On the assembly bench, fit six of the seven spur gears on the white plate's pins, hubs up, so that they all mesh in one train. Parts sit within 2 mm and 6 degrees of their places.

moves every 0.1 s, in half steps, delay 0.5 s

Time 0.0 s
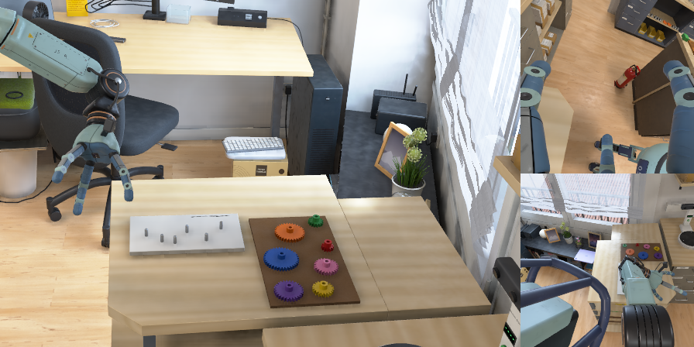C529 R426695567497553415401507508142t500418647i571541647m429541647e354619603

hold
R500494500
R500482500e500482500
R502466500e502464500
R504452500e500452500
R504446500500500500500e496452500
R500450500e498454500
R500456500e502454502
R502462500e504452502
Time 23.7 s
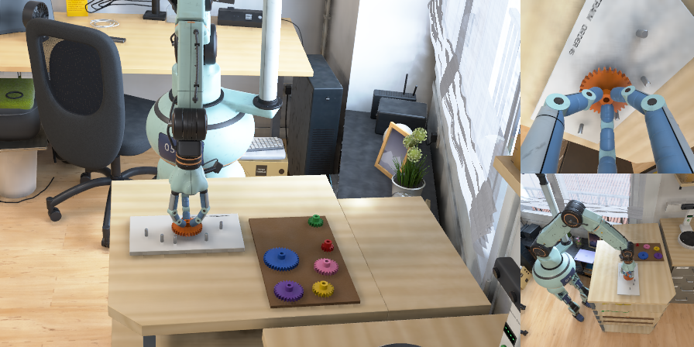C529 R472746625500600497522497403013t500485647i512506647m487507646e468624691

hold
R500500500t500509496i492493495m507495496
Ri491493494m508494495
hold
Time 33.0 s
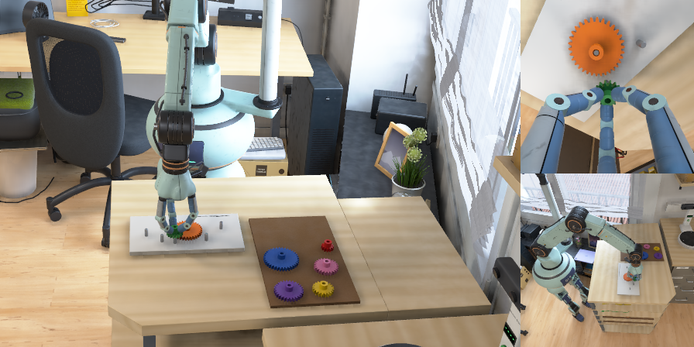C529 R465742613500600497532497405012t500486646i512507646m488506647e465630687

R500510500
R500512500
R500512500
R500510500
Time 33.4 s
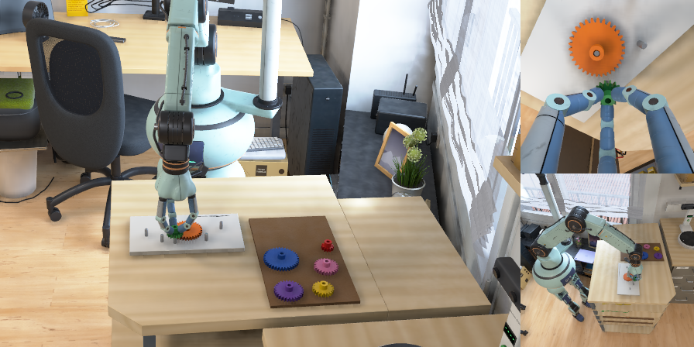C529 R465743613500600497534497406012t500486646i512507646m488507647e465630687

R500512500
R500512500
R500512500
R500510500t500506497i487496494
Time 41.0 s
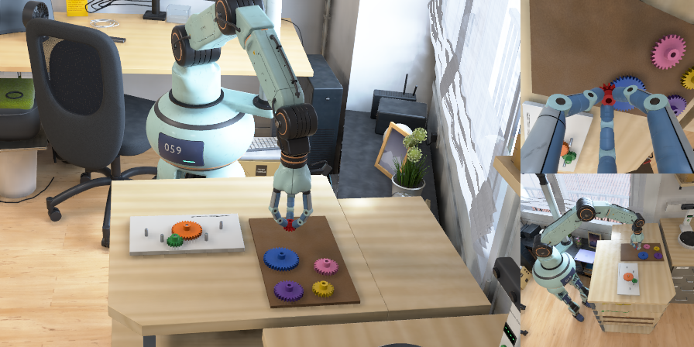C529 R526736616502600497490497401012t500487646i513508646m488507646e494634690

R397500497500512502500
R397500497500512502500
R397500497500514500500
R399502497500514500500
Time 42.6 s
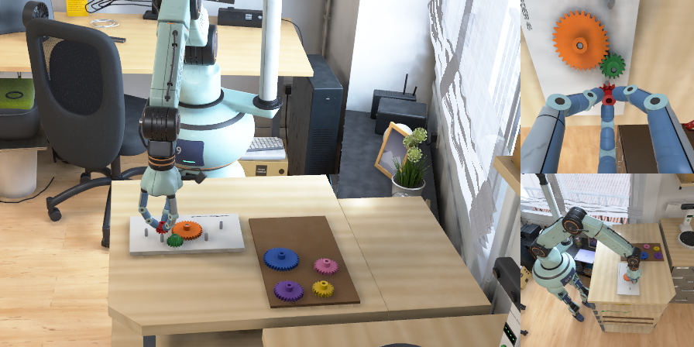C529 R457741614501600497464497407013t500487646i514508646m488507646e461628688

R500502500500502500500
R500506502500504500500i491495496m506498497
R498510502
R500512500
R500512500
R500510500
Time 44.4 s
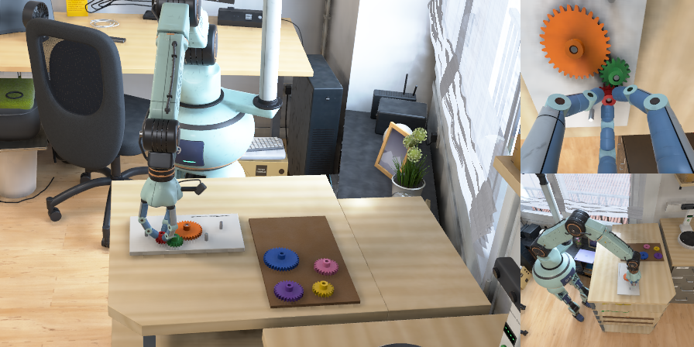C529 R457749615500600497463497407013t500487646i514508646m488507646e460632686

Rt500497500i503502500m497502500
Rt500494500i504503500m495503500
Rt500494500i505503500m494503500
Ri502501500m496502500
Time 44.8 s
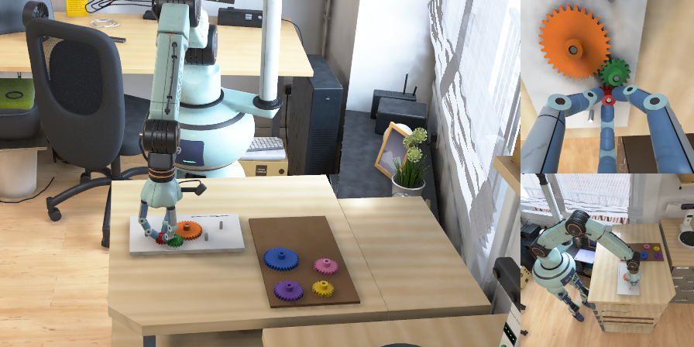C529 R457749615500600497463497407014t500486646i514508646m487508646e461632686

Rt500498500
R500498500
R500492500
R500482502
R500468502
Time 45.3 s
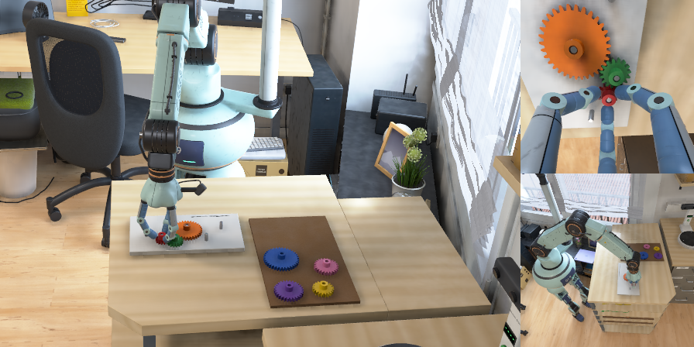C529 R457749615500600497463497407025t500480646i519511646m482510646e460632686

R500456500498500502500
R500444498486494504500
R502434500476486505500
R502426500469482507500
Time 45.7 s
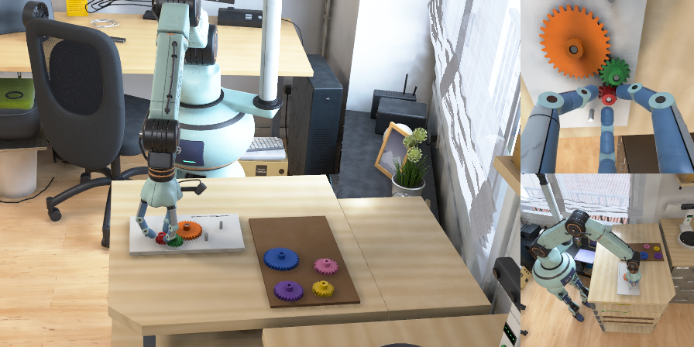C529 R457747615500600497463497407027t500479646i519511646m481511646e461631687

R500424496465482510500
R499426494465480510500
R499430492467480510500
R499438492471484507500
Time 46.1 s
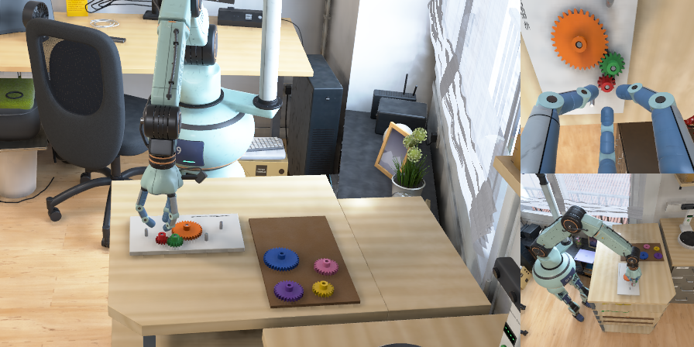C529 R457737614499599490466490407027t500479646i518511646m481511646e461622694

R499446494475486507500
R499458494478488504500
R499466494482490504500
R500476496488494503500
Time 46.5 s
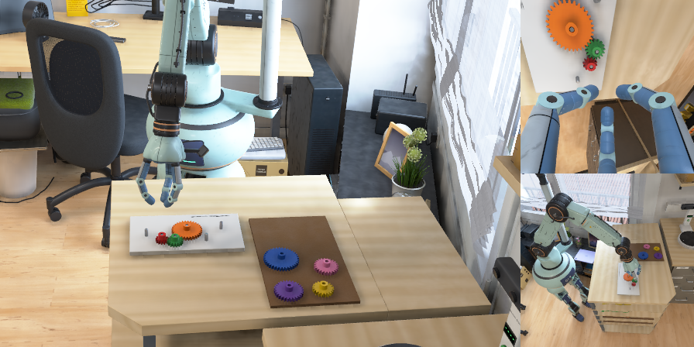C529 R457720612495593464481463409027t500479646i518511646m481511646e462609708

R500486498492496503500
R500494498
hold
hold
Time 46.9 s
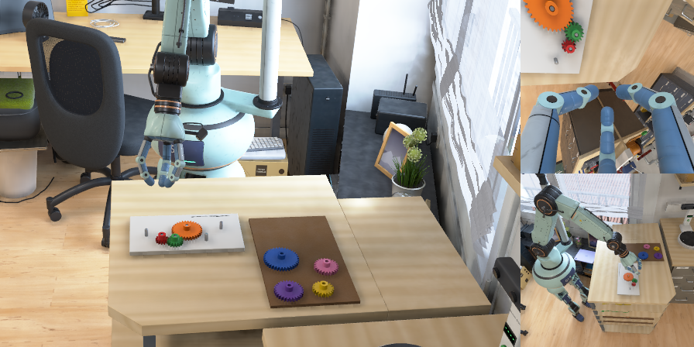C529 R457709610496585447492447416027t500479646i518511646m481511646e462604715

hold
hold
B500498503
B500496506
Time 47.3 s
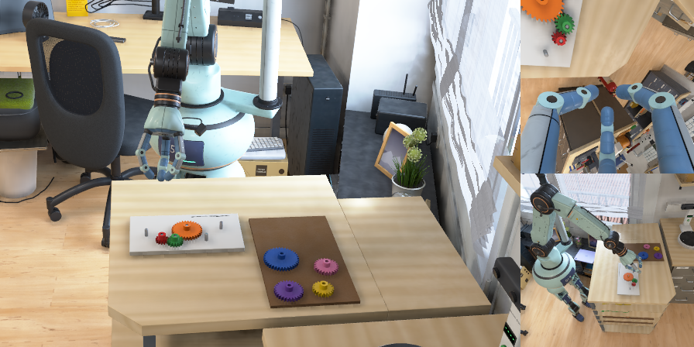C529 R457706610496582443496443418027t500479646i518511646m481511646e462603717

B500494509
B500492511
B500491513
B500489516
B501487519
B501485522
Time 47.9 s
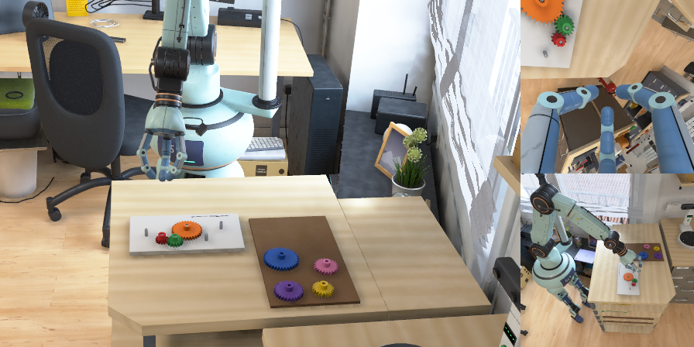C529 R458706610497582443497443418027t500479646i518511646m481511646e461603717

B500483524
B500482527
B501480529
B501478532
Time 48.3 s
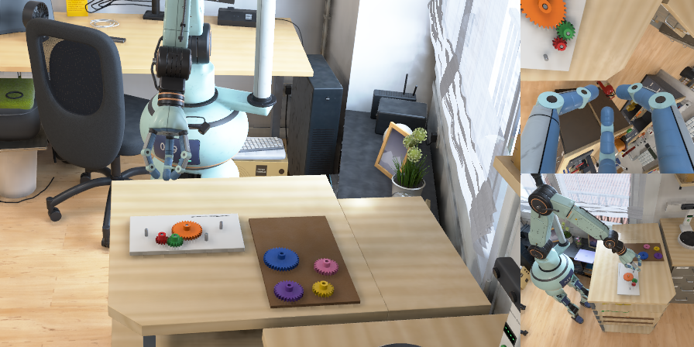C529 R461706611500582443501443418027t500479646i518511646m481511646e459603718

B501477534
B501476536
B501474539
B501473540
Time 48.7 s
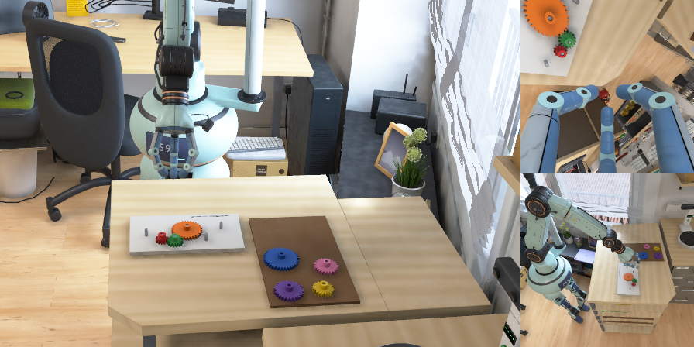C529 R466706614504582443507443419027t500479646i518511646m481511646e455603720

B501471542
B502469544
B502468546
B502467548
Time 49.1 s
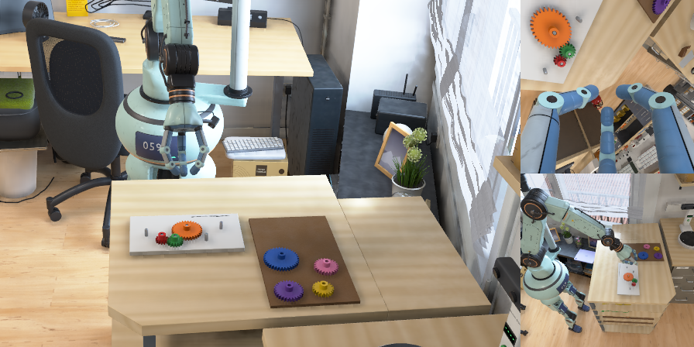C529 R472706618510582444516443420027t500479646i518511646m481511646e449603722

B502467549
B502465552
R500500500 B502464553
B502464553
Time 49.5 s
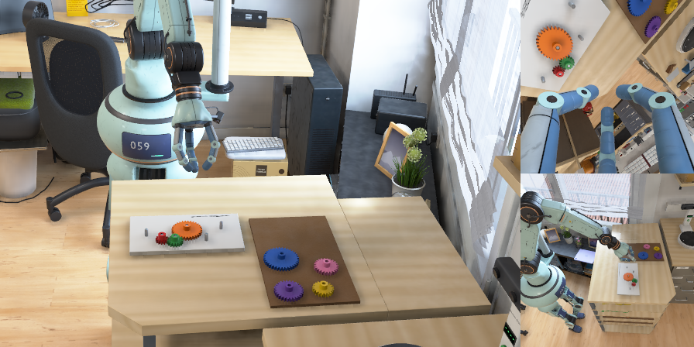C529 R478706623518582445527443423027t500479646i518511646m481511646e442603724

B502464554
B502462556
B502462556
B502461556
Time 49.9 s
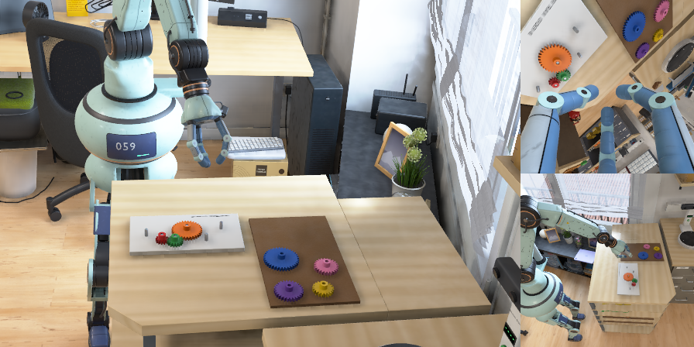C529 R485706631526582449539443428027t500479646i518511646m481511646e434603724

B502460558
B502460559
B503460559
B503460559
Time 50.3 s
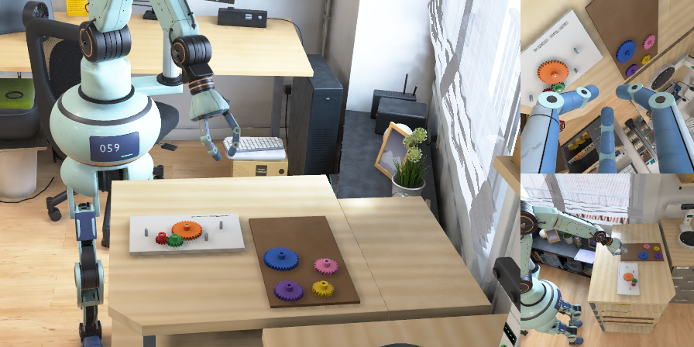C529 R491706640535582454550443435027t500479646i518511646m481511646e424603723

B503460559
B502460559
B502460559
B502460559
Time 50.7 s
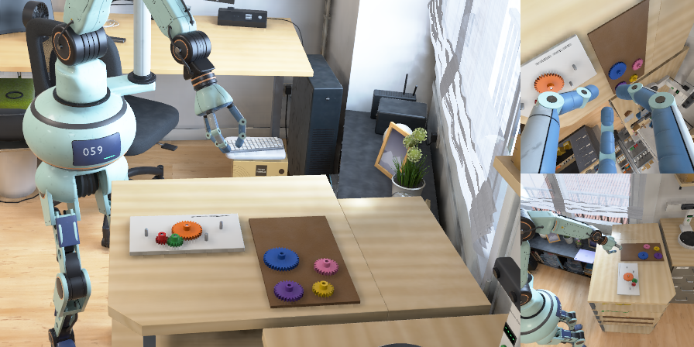C529 R495706650542582461561443446027t500479646i518511646m481511646e415603721

B503460558
B503460558
B502461558
B502462556
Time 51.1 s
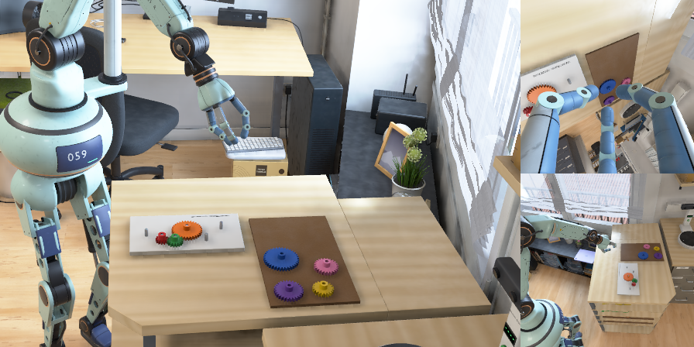C529 R498706662549582469570443458027t500479646i518511646m481511646e406603717

B502462555
B502463554
B502464553
B502465552
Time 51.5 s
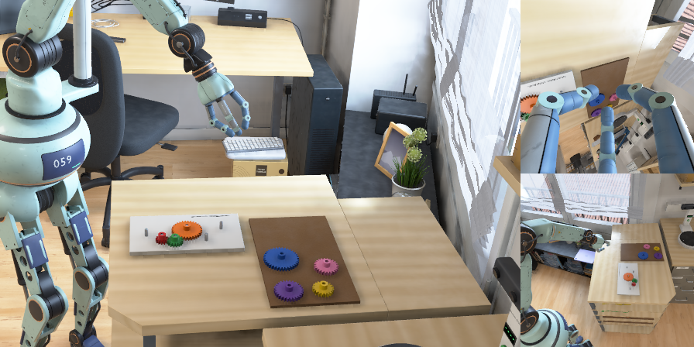C529 R498706673553582479576443471027t500479646i518511646m481511646e398603711

B502465551
B502467549
B502467548
B501468546
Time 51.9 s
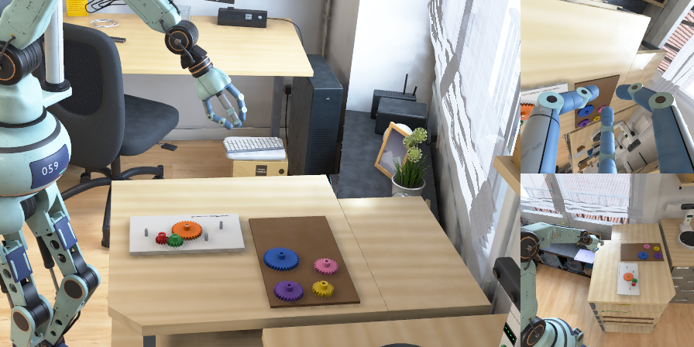C529 R496706683556582488580443484027t500479646i518511646m481511646e392603704

B501470544
B501471543
B501472541
B501474538
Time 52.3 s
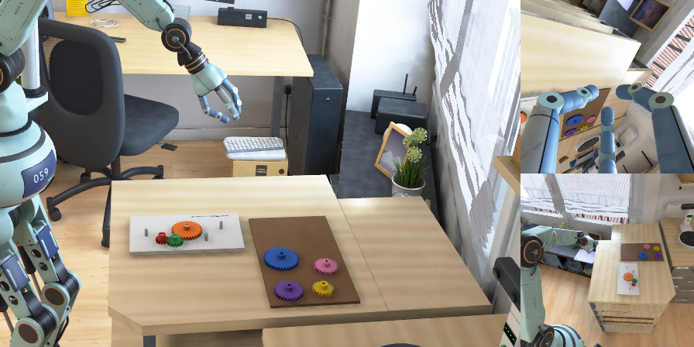C529 R494706693557582496582443496027t500479646i518511646m481511646e387603697

B501476536
B501477534
B501479531
B501480529
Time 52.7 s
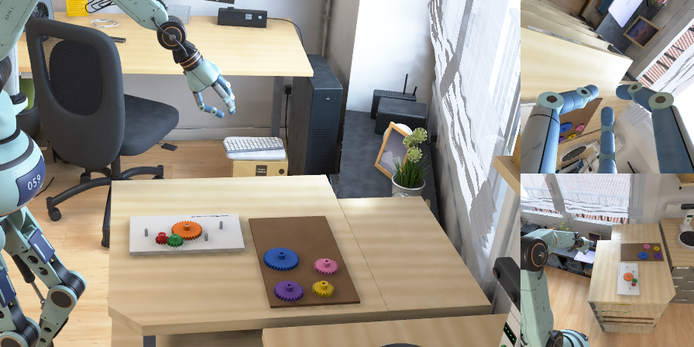C529 R490706701557582504582443507027t500479646i518511646m481511646e384603691

B501482527
B501484524
B500485521
B500487519
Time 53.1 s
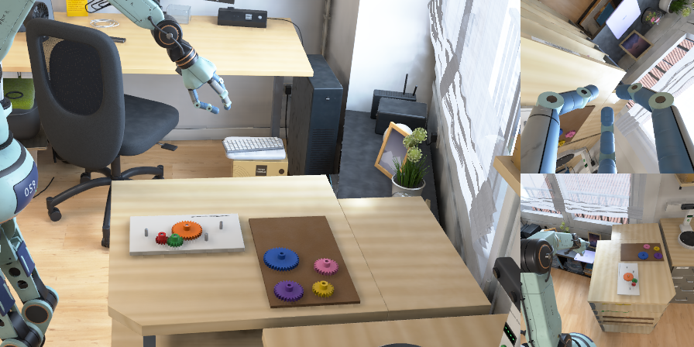C529 R486706706557582510580443516027t500479646i518511646m481511646e382603685

B500489517
B500491514
B500492511
B500494508
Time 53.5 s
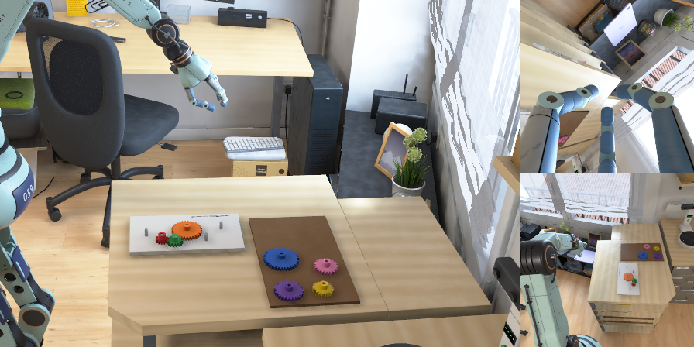C529 R484706710556582514579443522027t500479646i518511646m481511646e381603681

B500496506
hold
B500499501
B500498501
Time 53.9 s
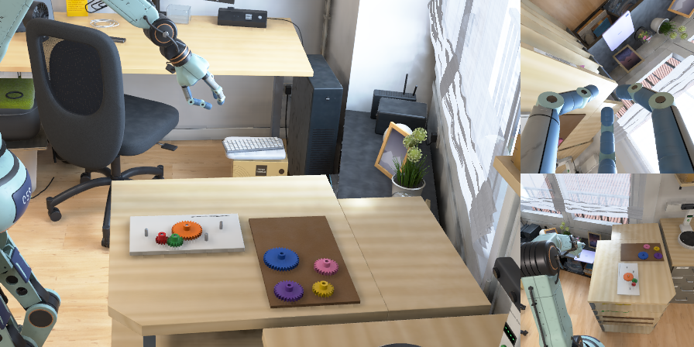C529 R482706712555582517578443525027t500479646i518511646m481511646e380603679

B499496503
B499494505
B498493506
B498491508
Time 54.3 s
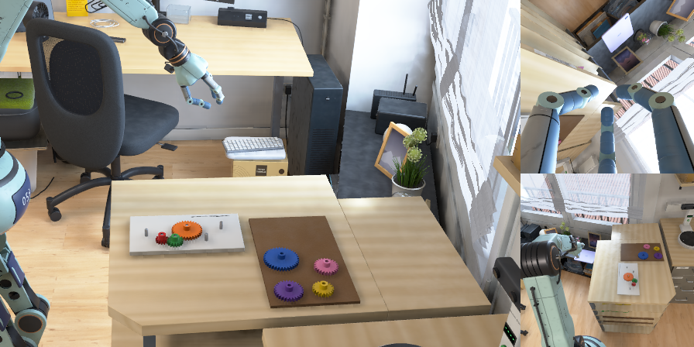C529 R481706713555582517578443526027t500479646i518511646m481511646e380603678

B498489509
B497487511
B497485512
B497483514
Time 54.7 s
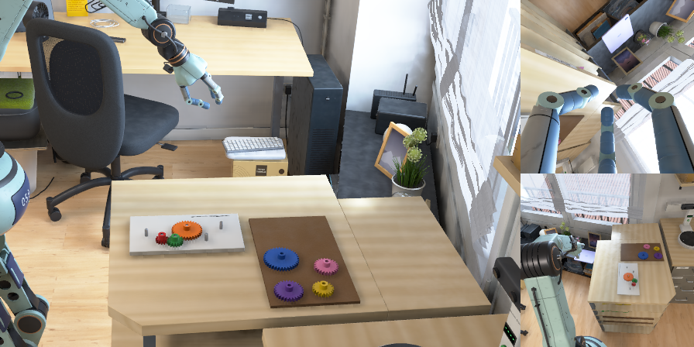C529 R480706712555582518577443527027t500479646i518511646m481511646e380603677

B496482515
B496480516
B496479518
B495477519
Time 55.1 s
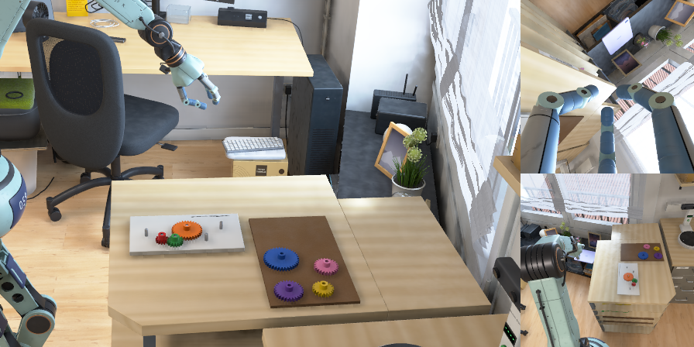C529 R478706712554582520576443529027t500479646i518511646m481511646e378603672

B495475520
B495474521
B495473523
B494471525
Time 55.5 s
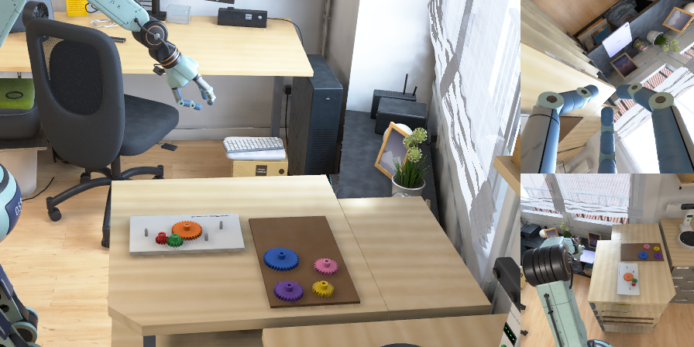C529 R474706710553582522575443533027t500479646i518511646m481511646e377603666

B494470525
B494469526
B494467527
B493466528
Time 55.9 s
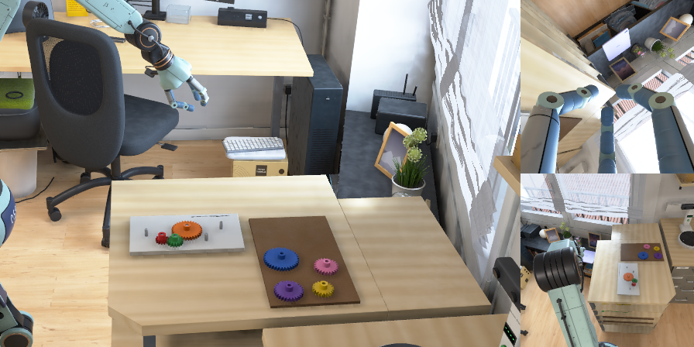C529 R469706707551582526572443538027t500479646i518511646m481511646e375603657

B493466528
B493465529
B493464530
B493462531
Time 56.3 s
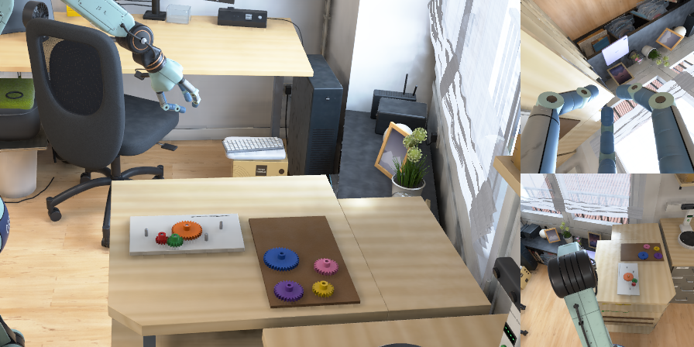C529 R463706704549582530569443544027t500479646i518511646m481511646e373603646

B493462531
B493462532
B492461533
B492461533
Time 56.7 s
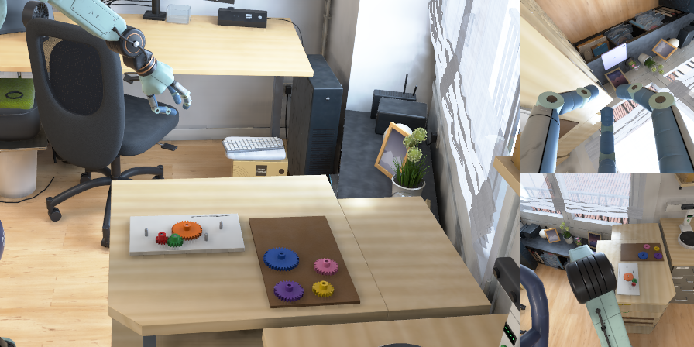C529 R457706700546582534565443550027t500479646i518511646m481511646e373603634

B493460533
B493459533
B492459533
B492459534
